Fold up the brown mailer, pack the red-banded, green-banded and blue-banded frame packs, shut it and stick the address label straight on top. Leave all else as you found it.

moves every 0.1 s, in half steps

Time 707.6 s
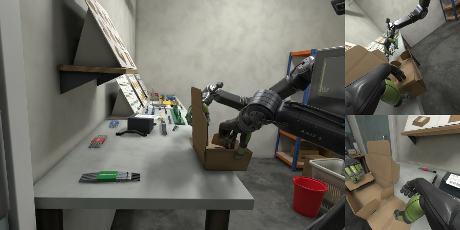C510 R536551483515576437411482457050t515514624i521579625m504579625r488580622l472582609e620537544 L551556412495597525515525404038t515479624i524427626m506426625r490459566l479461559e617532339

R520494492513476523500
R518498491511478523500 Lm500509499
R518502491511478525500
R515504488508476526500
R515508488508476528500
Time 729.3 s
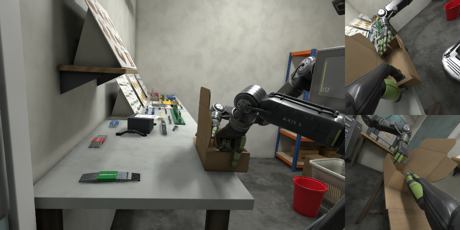C510 R547574468491589455464455418026t546607573i527644597m504653602r482642598l460621587e627549535 L550564408498600492511492401004t515464624i523445624m506444622r490457555l478458550e609527344

R511482506r498500501 L501502498500498500500
R510460516503496503500r499499502l500502497
R507442523t506496502r500499501
R505430523501496503500t500502498r502501500 L501502498
R498432518t498504497l500502497 L496504499500496500500
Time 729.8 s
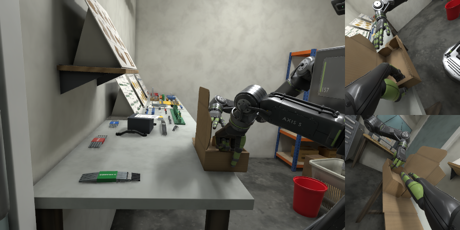C510 R549563472491589456467456417033t558600578i527644597m504653602r481641600l461621588e627545540 L550563408498600492512492401004t515463623i523444624m506443623r490457556l478458551e609527343

R488444511 L494504498500494500500
R480466502t498502498r501502498 L494504498
R473482499t500500499
R478494497
R488496498t500500499l499502497
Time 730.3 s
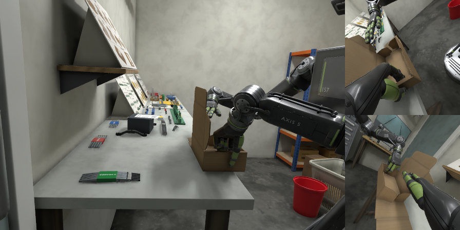C510 R544555473492589456467456416030t556604574i527644597m504653602r483644598l461621588e620541540 L548563408498600492515492401004t515463623i523444624m506443623r490457556l478458551e609527344

Rr500501500 Lt502482493i499507497
hold
Rl498503496
Rt500500501l499502497
Rr500500499l499502497
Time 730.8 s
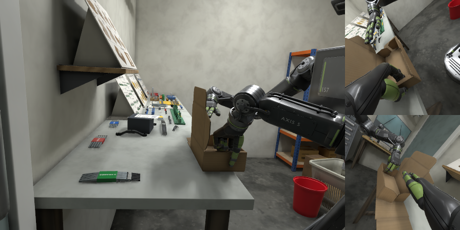C510 R543555473491589456467456416029t556604574i527644597m504653602r482645598l461621587e620541540 L548564408498600492515492401004t515463623i523444624m506443623r490457556l478458551e609527344

R502500501l499502497
Rr500500499
hold
Rr500500501l500502497
hold
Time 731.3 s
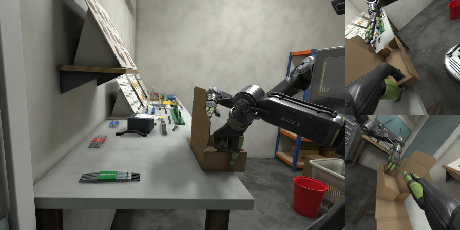C510 R543555474491589456467456416029t555604575i527644597m504653602r482646597l461621588e620541540 L548564408498600492515492401004t515463623i523444624m506443623r490457556l478458551e609527344

hold
R506498500 L505502497
R515498499500502500500r500500499 L505502497500502500500
R519498500500504500500 L505502497500504500500
R519498500500504500500r500500499 L508500496500506500500
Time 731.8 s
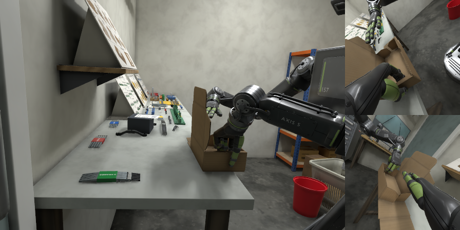C510 R546555474490590456466456417029t555604575i527644597m504653602r482645597l461621588e623542541 L548563408497600492513493401004t515463623i523444624m506443623r490457556l478458551e609527344

R513498498
R507498498500502500500
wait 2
Lt501486495
Lt500494498i499503499m500502499
Lt500501500i500499500m500499500
Lt500503500i500497500m500497500
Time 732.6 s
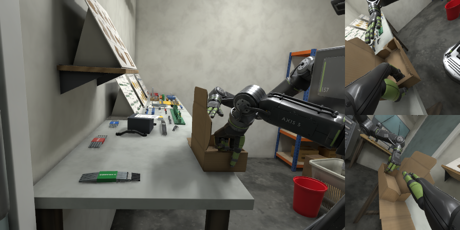C510 R547555474490589456465456418029t555604575i527644597m504653602r482645597l461621588e624542542 L549563408497600492512493401006t515464624i523443624m506442623r490457556l478458551e609527343

Lt500504500i500495500m500495500
Lt500516500i501484500m500484501r500502503l500502503
Lt500517501i501484501m500484502r500502504l500501503
L501496498m500489502r500502509l501502506
L501478496500498500500i500496501l500501503
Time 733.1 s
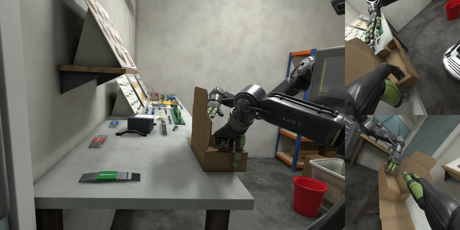C510 R547555474490589456465456418029t555604575i527644597m504653602r482645597l461621588e624542542 L549563408497600492511492401041t515481624i524425625m506425625r490459560l478460554e609527343

L501460496503494499500r499501506
L503452499505484497500r499500504l500500502
L505456497506476496500r500500502
L506460496508468494500r501500500
L506464496510464495500r500500499l500500502
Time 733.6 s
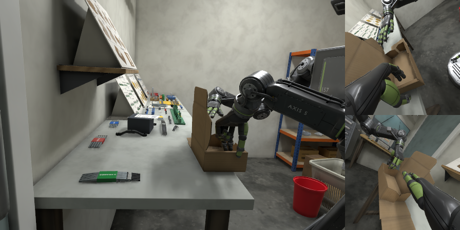C510 R547555474490589456465456418029t555604575i527644597m504653602r482645597l461621588e624542542 L550553407501600496528496404043t515483625i524424626m506424625r490460567l478461558e609524340

L503470497508464494500
L500474500508464494500
L497478508508464494500
L494484511508464496500l501500500
L491490516507462498500
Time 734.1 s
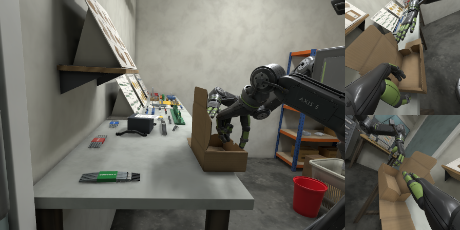C510 R547555474490589457465456417029t555604575i527644597m504653602r482645597l461621588e624542542 L549547409506600506559501419043t515483625i524424626m506424625r490460566l478461559e611525338

L489494520505462497500
L489496522505462497500
L488498523504464499500
L489498522504464499500
L489498522505462497500
